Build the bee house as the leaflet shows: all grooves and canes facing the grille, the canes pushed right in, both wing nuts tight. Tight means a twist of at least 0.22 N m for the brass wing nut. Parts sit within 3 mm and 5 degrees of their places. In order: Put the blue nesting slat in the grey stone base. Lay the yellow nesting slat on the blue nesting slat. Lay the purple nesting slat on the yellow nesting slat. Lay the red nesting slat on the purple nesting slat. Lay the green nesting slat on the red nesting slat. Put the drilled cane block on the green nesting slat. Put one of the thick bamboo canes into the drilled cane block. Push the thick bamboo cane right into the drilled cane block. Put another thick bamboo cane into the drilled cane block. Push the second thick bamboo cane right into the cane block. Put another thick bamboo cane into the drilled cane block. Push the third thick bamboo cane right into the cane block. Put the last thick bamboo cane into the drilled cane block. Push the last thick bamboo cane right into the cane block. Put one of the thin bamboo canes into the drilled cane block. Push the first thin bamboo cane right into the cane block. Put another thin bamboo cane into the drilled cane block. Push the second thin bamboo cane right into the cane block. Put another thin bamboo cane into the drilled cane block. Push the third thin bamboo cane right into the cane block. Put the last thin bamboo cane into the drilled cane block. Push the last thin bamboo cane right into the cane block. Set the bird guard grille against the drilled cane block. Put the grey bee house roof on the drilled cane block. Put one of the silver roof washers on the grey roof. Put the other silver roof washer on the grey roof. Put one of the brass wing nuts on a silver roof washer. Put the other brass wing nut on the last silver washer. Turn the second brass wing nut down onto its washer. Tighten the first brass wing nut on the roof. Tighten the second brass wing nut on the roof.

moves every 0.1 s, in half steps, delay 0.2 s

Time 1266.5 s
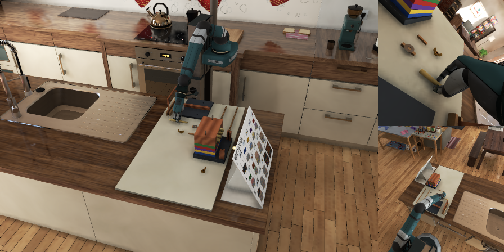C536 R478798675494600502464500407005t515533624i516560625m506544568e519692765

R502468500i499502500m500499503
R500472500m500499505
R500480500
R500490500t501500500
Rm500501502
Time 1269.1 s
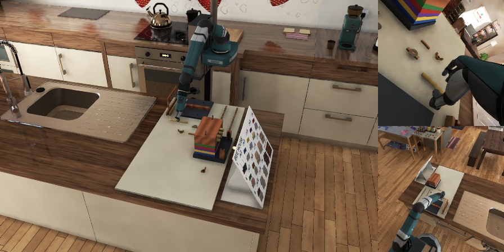C536 R481795674491600503470500405027t516517608i516574608m507544574e521690766

Rt499498499i500497499m500500499
Rt500501498i501493497m500500497
Rt500500499i500499500m499500500
Rt501502500i500500501
Rt500501500i500499500m500500502
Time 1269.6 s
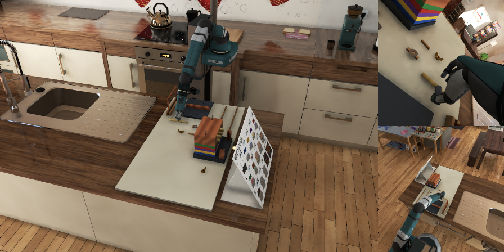C536 R481795674491600503470500405015t517525606i518566607m507544573e521690766

Rt500506498i501493497m500500498
Rt500501500i500498500m501500500
Rt500500501i499503501m500500501
hold
R500506500
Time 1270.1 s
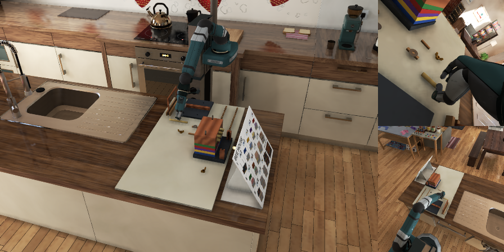C536 R481795674491600503470500405008t517530605i518561606m506544572e521690766

R500514500i500501501
R500522500
R500528500
R500528500
R500522500
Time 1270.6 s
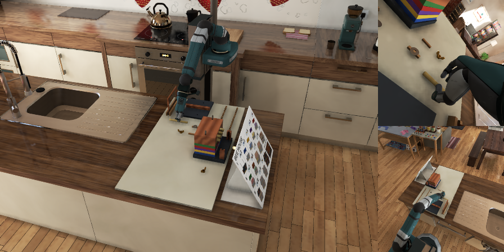C536 R481796674491600503470500405012t517528606i517566608m506544574e521691765

R500514500
hold
hold
hold
R500500502
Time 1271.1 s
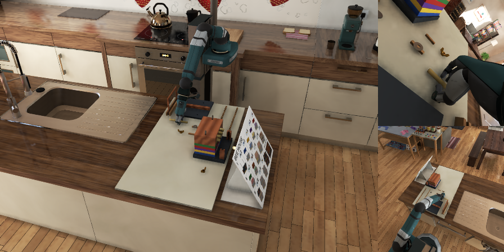C536 R481802674491600503470500405012t517528606i518566608m506544574e520694764

hold
R500500500
R500502500
hold
hold
R500500500
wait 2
Rt500505500i500495500
hold
Ri500495500
Ri501495500
Ri501495500
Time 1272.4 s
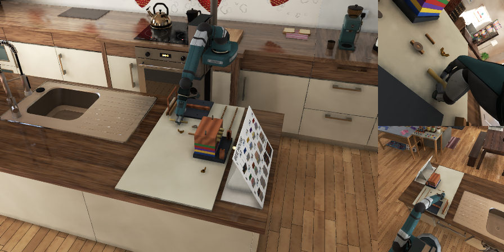C536 R481802674491600503469500405009t517530606i518564608m506544574e520694764

Rt501502500i501495500
Rt500503500i500495500
Rt500499500i500499499
Rt500501499i500497498m500500499
Rt501504497i501496497m500500497
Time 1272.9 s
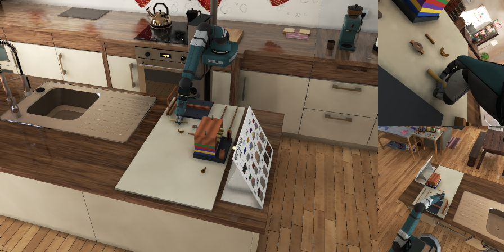C536 R481802674491600503469500405002t518534607i519557609m506544574e520694764

hold
Rt501505498i501495498m500500497
R500500500m500500497
Rm500500497
Rt500504498m500500497
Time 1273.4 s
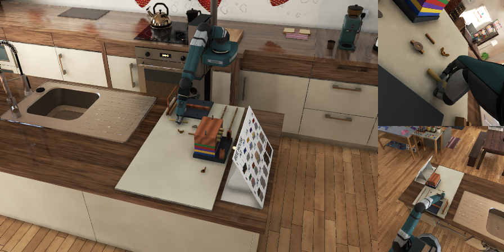C536 R481802674491600503469500405001t518534606i519556607m506544571e520694764

R500494500
R502482500m500500497
R510468499498498500500
R524460499m500500497
R543448496496494501500
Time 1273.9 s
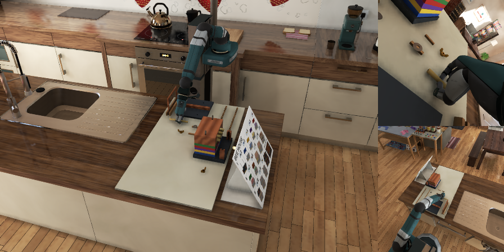C536 R481801674491600503470500405000t518535606i519556608m506544567e520693764

R563436494494492501500
R577426494492490501500m500501499
R582422493492490501500
R582422491494488501500
R582422491494488499500
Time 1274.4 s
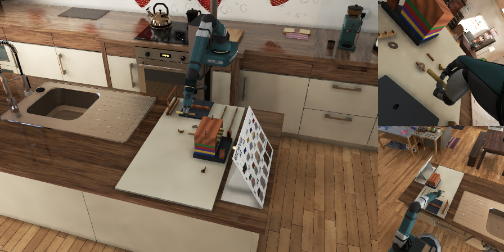C536 R492788673490599498474496404000t518535606i519556608m506544564e528681769

R582424493492490499500
R575430494492490499500
R561444494496492499500
R543462494498494500500
R525480497498496500500
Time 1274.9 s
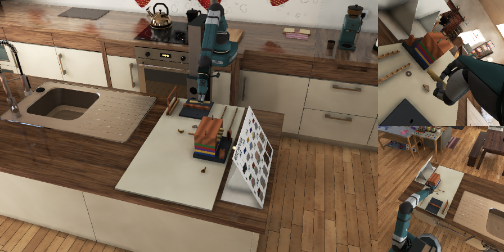C536 R513767671490599490484488402001t518535606i519556608m506545563e539669777

hold
hold
hold
hold
hold
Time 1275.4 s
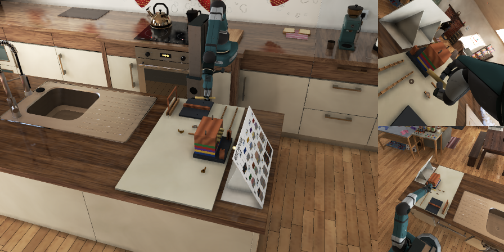C536 R521760670490599487488486402001t518535606i519556608m506545563e541666780

B504500499
B515500498
B530500496
B544500493
B553500491
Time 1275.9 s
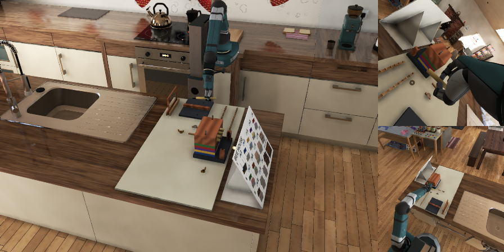C536 R522760670491599487488486402001t518535606i519556608m506545563e543666779

R502500498 B556499491
B553499491
B545500494
B533500497
B518500497
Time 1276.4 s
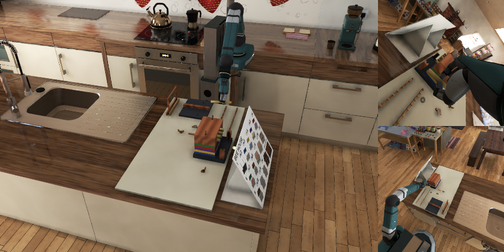C536 R542760659490599488485486402001t518535606i519556608m506545563e566666768

B510500496
B515500493
B529500487
B544499481
B554499476
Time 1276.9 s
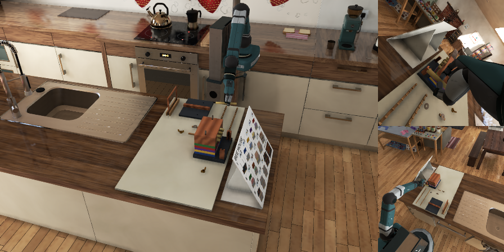C536 R550760654490599488483486402001t518535606i519556608m506545563e576666763

R498500500 B558499474
B557498474
B553498475
B544499481
R500500500 B532499488
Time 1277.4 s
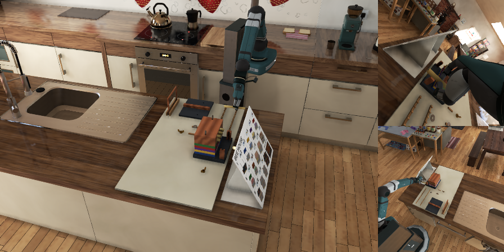C536 R560760643489599489474486404001t518535606i519556608m506545563e595666750

B517500493
hold
hold
hold
hold
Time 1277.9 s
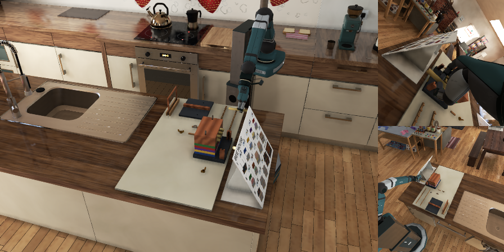C536 R565760638488599489471486405001t518535606i519556608m506545563e604666742

hold
hold
hold
hold
R500500498
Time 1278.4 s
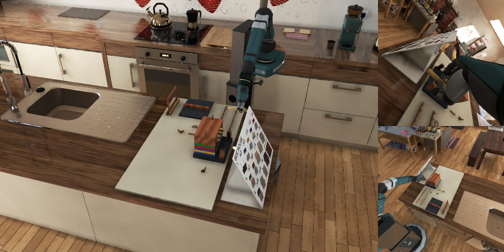C536 R565760638489599489471486405001t518535606i519556608m506545563e604666742

R495500489
R491500475
R482502451498500500500
R477506434496500499500
R475520432
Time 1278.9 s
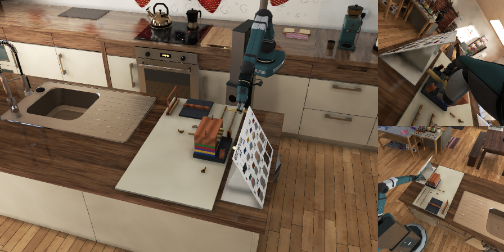C536 R563760634489599489471486405001t518535606i519556608m506545563e604668741

R476532436
R479540445
R480540451498500502500
R482532465
R487520480
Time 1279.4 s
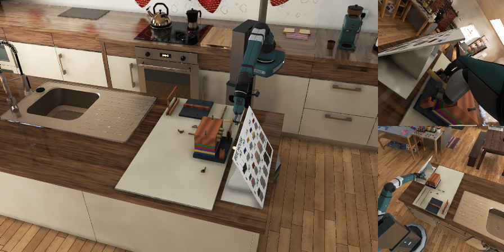C536 R557767617489599488471486406001t518535606i519556608m506545563e599683728

R493508491
hold
hold
hold
R496500501
R492500501
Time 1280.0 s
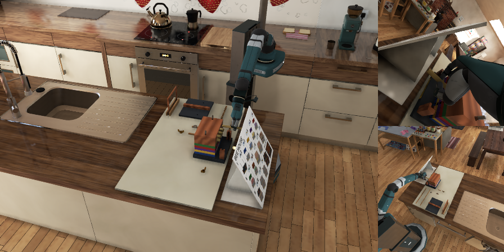C536 R555771613488598488471484406001t518535606i519556608m506545563e597690724

R490500501
R492500503500500500500
R494500503
R496500501500500500500
hold
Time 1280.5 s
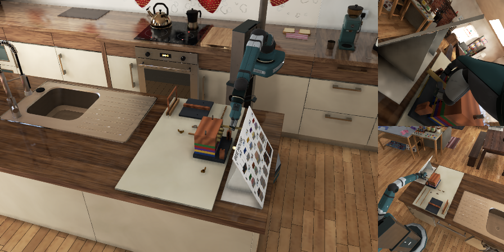C536 R553771614488598488470484406001t518535606i519556608m506545563e596690724

R498500500
hold
hold
R494500503500500500500
R483500506500502500500
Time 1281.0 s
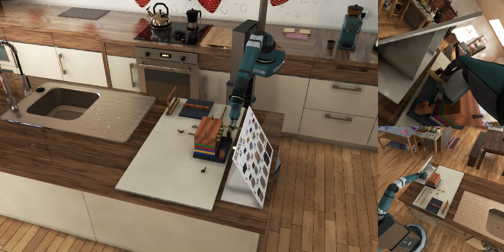C536 R552771614487598488470484406001t518535606i519556608m506545563e596691724

R473500508502502500500
R466502512504502503500
R468500510504502503500
R475498509
hold
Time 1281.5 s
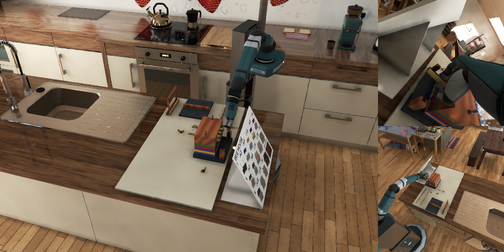C536 R546771616486599490469486406001t518535606i519556608m506545563e594692724

R496500501
R498500500
hold
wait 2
Rt500502499i501497498
Rt501500500i500499500
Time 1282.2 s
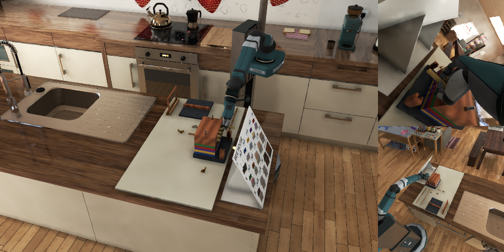C536 R543771616486599490468486406001t518535606i519556608m506545563e592692725

Rt500498500i500502500
Rt500495501i499504500
Rt499494498i499510499m500499503
Rt499493500m500499506
Rt499497500m500500506
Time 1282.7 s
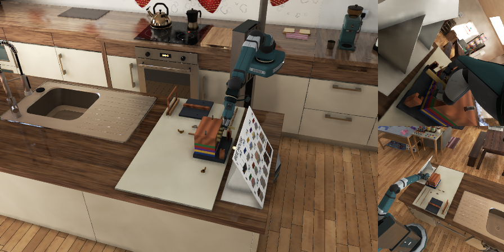C536 R543771616486599490468486406005t518532606i519558608m506545563e592692725

Rt500499501m500500506
Rm500500505
hold
Ri500499500m500500502
hold
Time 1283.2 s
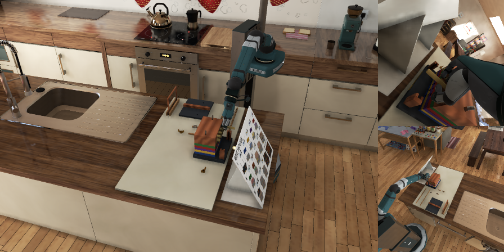C536 R543771616486599490468486406014t517527606i518567607m506544572e592692725

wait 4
R502498500
R510498497
R523500493500496500500
R540500487500494500500
R553500483500492500500
R548500486500492500500
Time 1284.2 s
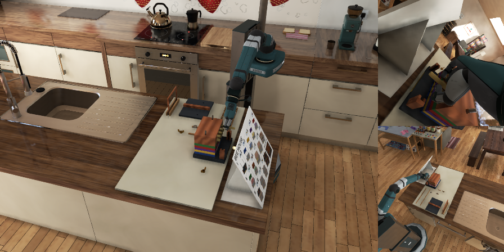C536 R547771615486598490470486406014t517527606i518566607m506544574e593692724

R537502493
R524502503500498498500
R516502514
R511502520
R505502523
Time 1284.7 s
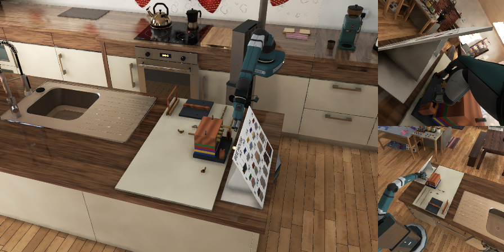C536 R557771614487599490474486404014t517527606i518566607m506544574e597690724

R491502519500502500500
R478500515500504500500
R462502515502506500500
R451502516502508500500
R449500515500508500500
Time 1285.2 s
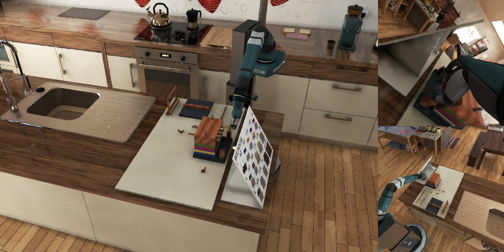C536 R554772619487599490472486405014t517527606i518566607m506544574e597686726

R453498516500508500500
R466500512
R479500507
hold
hold
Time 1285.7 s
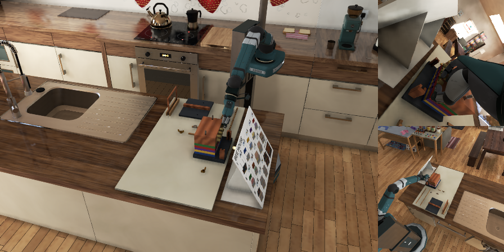C536 R543772622486599491467487407013t517527606i518566607m506544574e593687728

R506498499
R515498496i499501501
R518496498500498500500
R519492507500498500500
R520482519500498500500
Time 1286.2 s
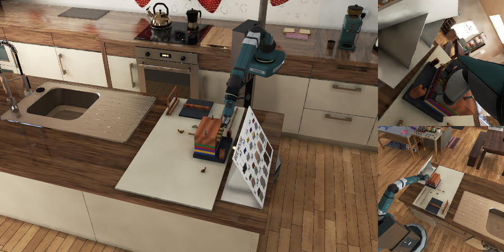C536 R545772622486599491467487406014t517527606i517567608m506544574e593687728

R522472531
R527460540
R528456544
R523466535
R515480522
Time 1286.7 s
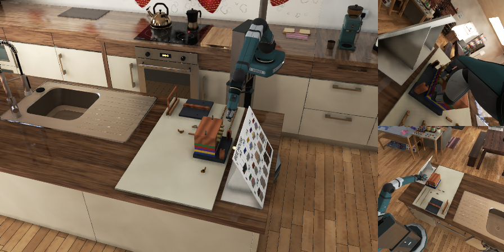C536 R551765629486599490468486406014t517527606i517567608m506544574e597678733

R507492509
R502496502
hold
hold
hold
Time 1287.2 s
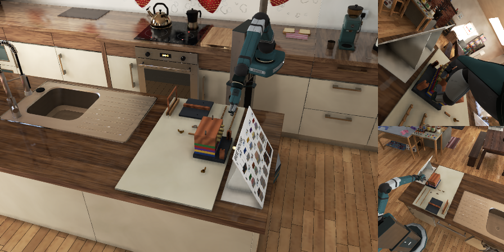C536 R554761634486599491468487406014t517527606i517567608m506544574e599672738

Rt500498504i500504505m500500504
Rt501488514i498515515m499501520
Rt500476518i501529516m498522542
Rt499468512i503532508m498555544
Rt500475503i503520501m499553528
Rt498486498i504507499m500535507
Rt498494498i503502500m500517500
